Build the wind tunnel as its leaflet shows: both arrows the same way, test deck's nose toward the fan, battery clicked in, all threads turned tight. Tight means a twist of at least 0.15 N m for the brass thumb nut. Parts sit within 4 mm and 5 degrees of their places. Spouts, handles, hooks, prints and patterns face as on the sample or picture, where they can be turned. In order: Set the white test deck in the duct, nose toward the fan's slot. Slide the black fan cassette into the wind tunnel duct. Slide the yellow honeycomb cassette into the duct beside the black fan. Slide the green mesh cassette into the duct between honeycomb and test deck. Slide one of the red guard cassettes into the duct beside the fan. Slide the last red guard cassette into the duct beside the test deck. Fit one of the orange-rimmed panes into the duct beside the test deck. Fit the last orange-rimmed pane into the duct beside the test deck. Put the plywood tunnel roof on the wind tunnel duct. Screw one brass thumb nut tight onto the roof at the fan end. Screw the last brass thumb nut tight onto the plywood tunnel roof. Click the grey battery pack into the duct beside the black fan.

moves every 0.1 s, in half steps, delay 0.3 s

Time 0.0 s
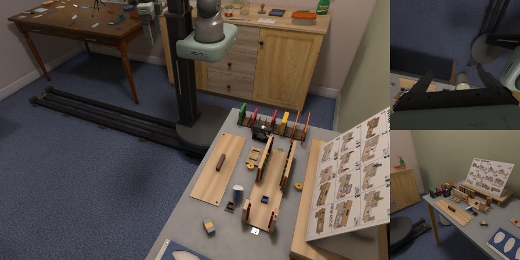C543 R455596480503600496512504599110e496502554

hold
R504500493500496500500
R509502481500490503500
R515504465500482506500
R522506452500474506500
R524506446500470506500
R523506448499468507500
R523506451499466507500
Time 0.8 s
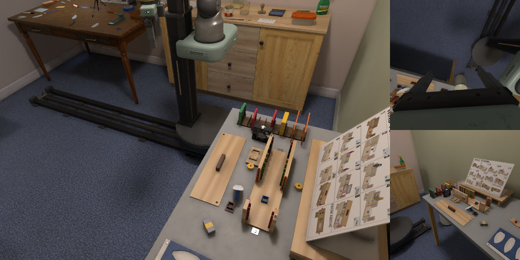C543 R458596475501600496501504600110e496502552

R523504454499466507500
R519504455498466509500
R519506458498466509500
R519504455496466507500
R519504458496466507500
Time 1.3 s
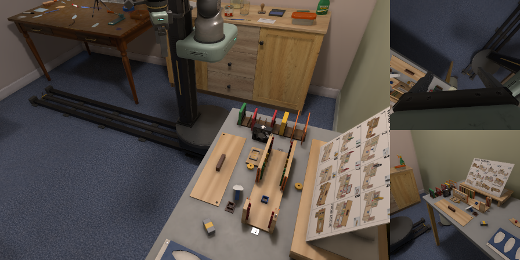C543 R464598461496600496469503595110e494505543

R518504459496466507500
R518504459496466507500
R519504458495466506500
R518504459495466506500
R518504459495466506500e488510484
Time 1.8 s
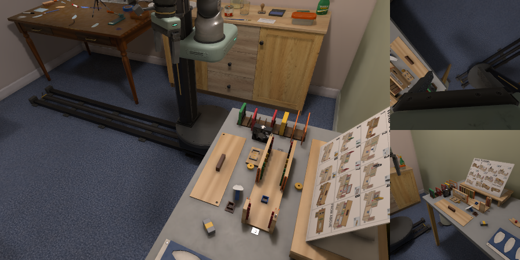C543 R469599449491599490439502579110e494507537

R518502459495466506500e488510484
R518504459494466503500
R519504458494466503500
R519504461493466505500
R521502459492466503500
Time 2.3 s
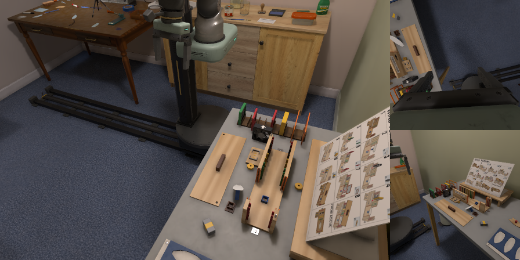C543 R474600437490598482416501555110e492510532

R521502459492466503500
R519504458492466503500
R522504458492466500500
R523506456492466500500
R522504455492466500500
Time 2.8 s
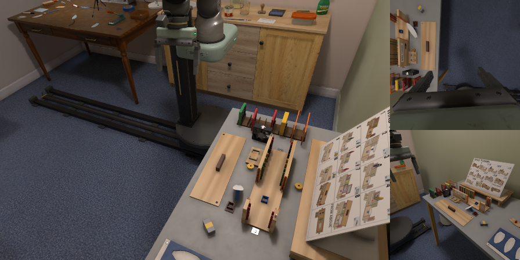C543 R480601426494596473403501524110e490513527

R523504454492468500500
R524504452492468500500
R527504452492466500500
R527504449493466499500
R528506445493466499500
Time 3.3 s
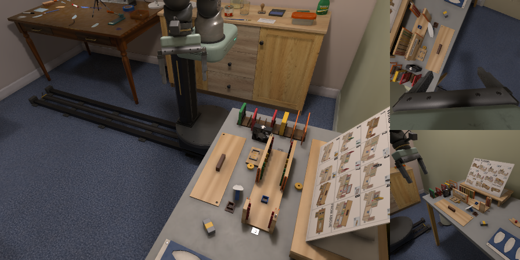C543 R486602413504594465400501491110e486518520

R527506449493470499500
R525504458494478497500
R518502468496486499500e489530474
R512502478
R505500488
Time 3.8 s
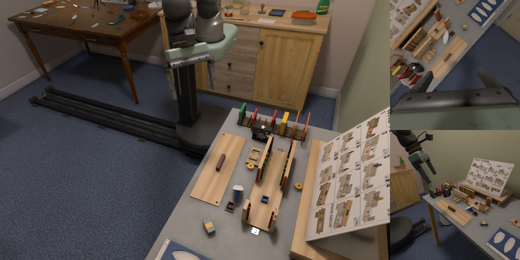C543 R494603399516591462408500461110e481528510

R503502494
hold
R500500500
hold
hold
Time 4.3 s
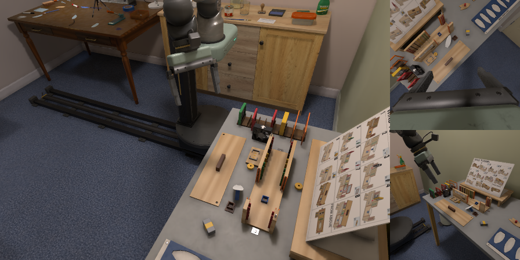C543 R496604394518591462410500457110e480532505

hold
R501500501500498500500
R503500500 B500500499
R503500500 B500500498
R506500500 B501500497
R507500501500498500500 B501500497
R510500501 B501500496
R510500501 B501500495
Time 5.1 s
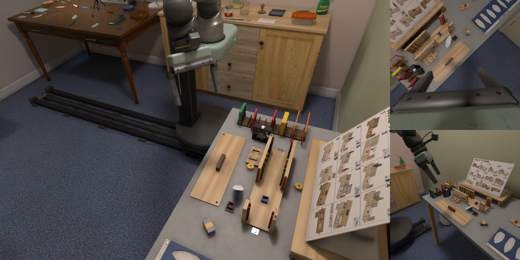C543 R496604394518591462410500457110e480533505

R513500501500498500500 B502500494
R513500501500496500500 B502500494
R514500502 B502500493
R516500503500496500500 B502500492
R517500502 B503500491
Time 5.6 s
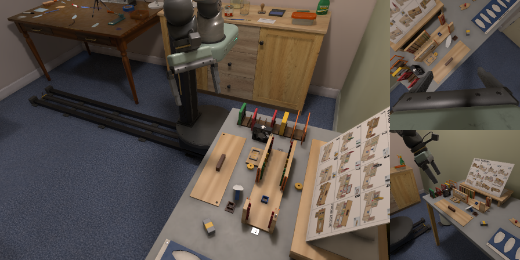C543 R496604394518591462410500457110e480532505

R520500502501496499500 B503500490
R523500502500496500500 B503500489
R523500502500496500500 B503500489
R526500502500494500500 B503500488
R527500503500494500500 B503501487
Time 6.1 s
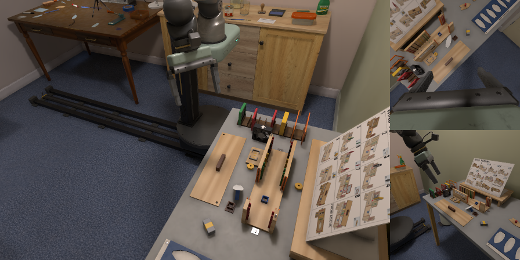C543 R496604394518591462410500457110e480532505

R527500503500494500500 B504501487
R528498501500494500500 B504500486
R528502501500494500500 B504500485
R531498504500494500500 B504500485
R533500503500494500500 B504501484
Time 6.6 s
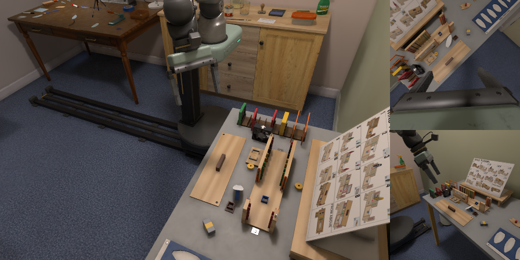C543 R497604395518591462410500457110e481531505

R533502503500494500500 B504501483
R534498504500494500500 B505500483
R537500501500492500500 B505501483
R538500502500492500500 B505501482
R537500504500492500500 B505501481
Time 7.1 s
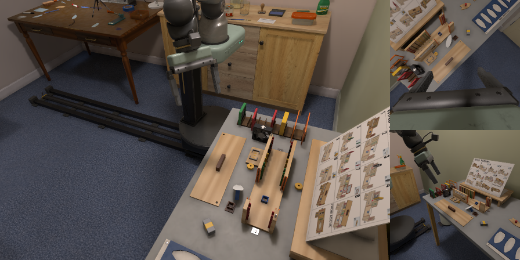C543 R496604395518591462410500457110e481530505

R538502502501492499500 B505501480
R541498505500492500500 B505501480
R540502501500492500500 B505502480
R543498503500492500500 B506501479
R543500501500492500500 B506501478
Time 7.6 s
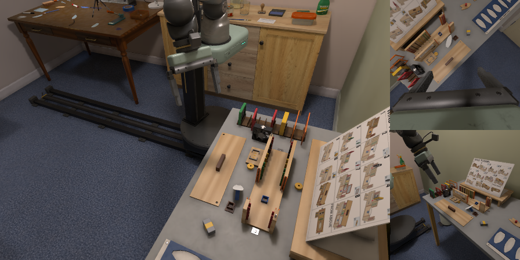C543 R497604395518591462410500457110e482530505

R543502501500492500500 B505502478
R543498503500492500500 B505502478
R543500501500490500500 B505502478
R547500499500490500500 B506502478
R547500502500490500500e504500496 B506502477
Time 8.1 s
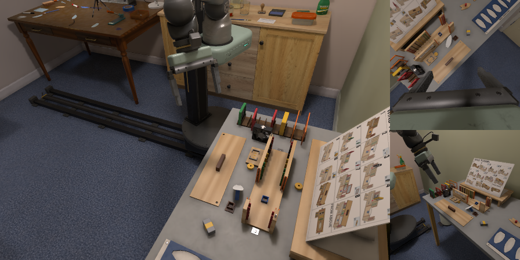C543 R496604395518591462410500457110e483529505

R547500502500490500500 B506502476
R544500502500492500500 B505502476
R548502498500492500500 B505502476
R548498500499490499500 B505502476
R547500499500490500500 B505503476
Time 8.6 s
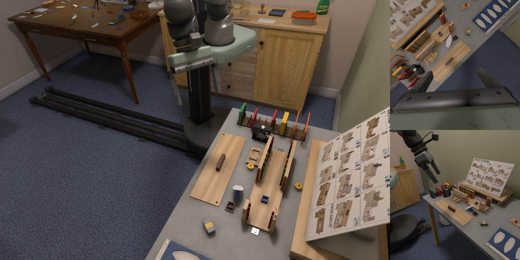C543 R496604395518591462410500457110e483528505

R550498502500490500500 B506503476
R550500499500490500500 B506503476
R547500499500490500500 B505503476
R550500499500490500500 B505503475
R550502499501490499500 B505503475
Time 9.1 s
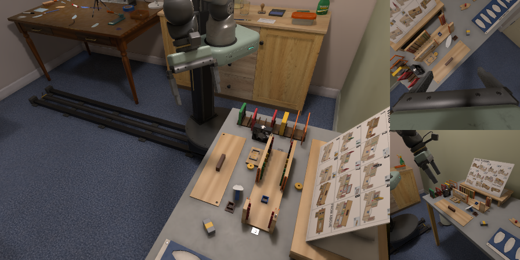C543 R497604394518591462410500457110e483527504

R550500499501490499500 B505503476
R550500499500490500500 B504503476
R548500498500490500500 B504503475
R548500498500490500500 B505503475
R549502496500490500500 B504503476
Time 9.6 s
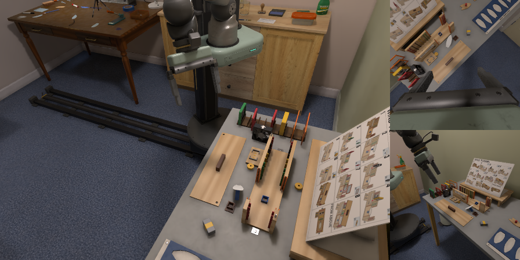C543 R497604395518591462410500457110e484527504

R551500497500490500500 B504503476
R548498498500490500500 B504503476
R547500496500490500500 B504503476
R548500498500492500500 B504503476
R545502495500492500500 B503503476
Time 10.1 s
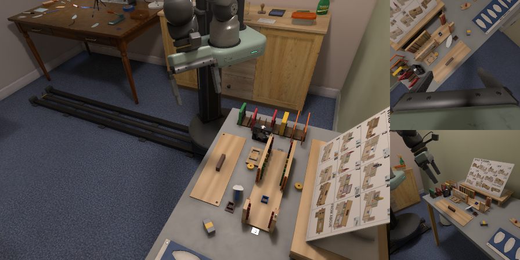C543 R497604395518591462410500457110e484527504

R547500496500490500500e505504494 B503503477
R545500498500490500500 B503503478
R547500496500492500500 B503503478
R547498496500492500500 B503503478
R545500495500490500500 B503503478
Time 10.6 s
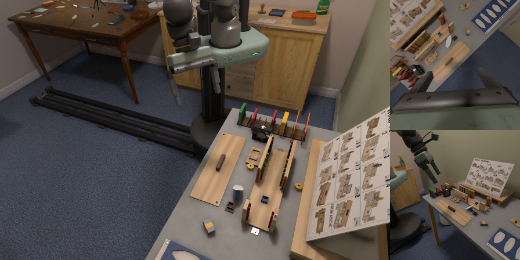C543 R496604395518591462410500457110e484527504

R542500495500490500500 B503503478
R542500495500492500500 B502503479
R542500495500492500500 B502503480
R541500496500492500500 B502502480
R541502494500492500500 B502502480
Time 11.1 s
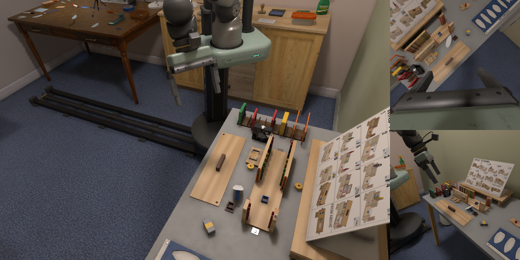C543 R496604394518591462410500457110e484527504

R539498495499492499500 B502503481
R538500494500492500500 B502503482
R537500495500494500500 B502502482
R534502495500494500500 B501502482
R535500497500494500500 B501502483
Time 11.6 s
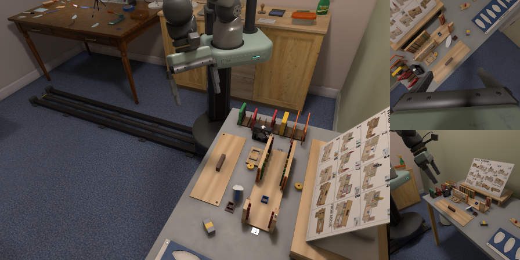C543 R496604395518591462410500457110e484526504

R534500495500494500500 B502502484
R531500496500494500500 B501502485
R531498496500494500500 B501502485
R531498496500494500500 B501501486
R527502494500494500500 B501502487
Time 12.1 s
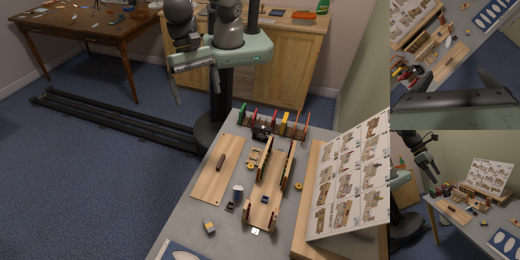C543 R496604394518591462410500457110e485526504

R527500497500494500500e498504493 B501502487
R527500494500494500500 B501501488
R522500496 B501501489
R522500496500496500500 B500501489
R522500496500496500500 B500501490
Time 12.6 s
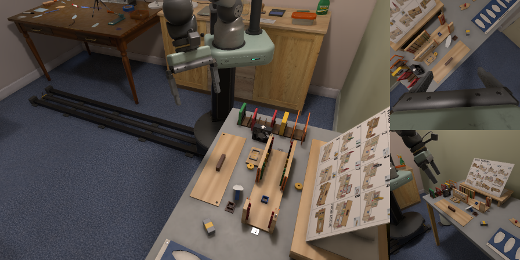C543 R496604395518591462410499457110e484526504

R517500496501496499500 B501501491
R517500496 B501501492
R515500498500498500500 B500501492
R514500499499496501500 B500501493
R513500498 B500501494
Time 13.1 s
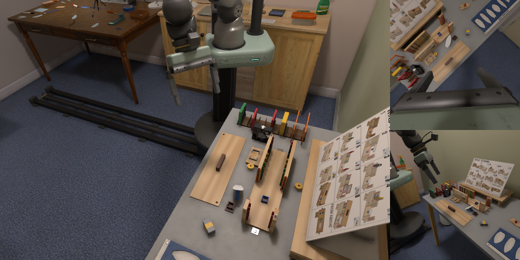C543 R496604394518591462410500457110e484527504

R511500497 B500500495
R508498500500498500500 B501500496
R507502498 B500501497
B500501497
R504498501
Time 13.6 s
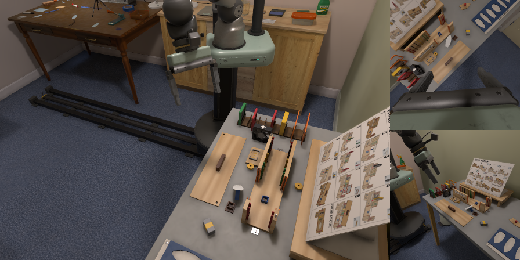C543 R496604395518591462410499457110e484526504

R501502499
hold
hold
hold
hold
